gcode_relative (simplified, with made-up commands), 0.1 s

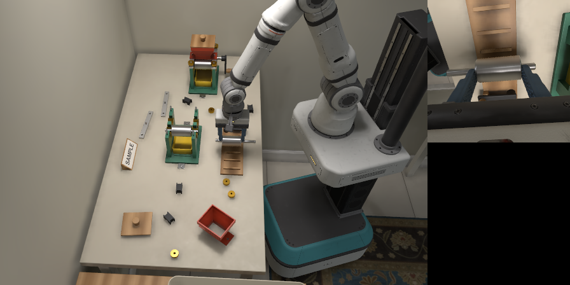R 418 -51 76, -1 0 -100, 95 -32 -1, 68. Base. Camera 711 799 1142, -16 -61 -77, -96 26 -1

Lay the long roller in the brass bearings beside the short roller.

G91 G1 X13.4 Y-8.7 Z24.2 A0.0 B0.0 C0.0 S58.0
M100 (base) 0.4 0.0 0.0
